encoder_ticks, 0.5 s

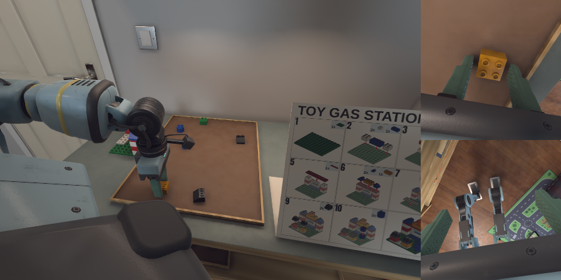R joints 139 39 -79 129 -64 98 -86, 340 -135 178, 0 0 -100, 0 -100 0, 110. L joints 82 108 -58 138 -86 79 -6, 288 437 29, -1 0 -100, -63 -78 1, 45. Torso joints 364. Base. Head 53 34. Camera 183 71 423, 50 66 -57, 80 -60 0
3634,2492,1148,3519,1325,3160,1065,110,2976,3277,1391,3620,1072,2943,1977,45,364,0,0,2048,2650,2440

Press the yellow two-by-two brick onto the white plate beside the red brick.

3634,2492,1148,3519,1325,3160,1065,110,2974,3276,1389,3619,1070,2942,1978,1,364,0,0,2048,2650,2440
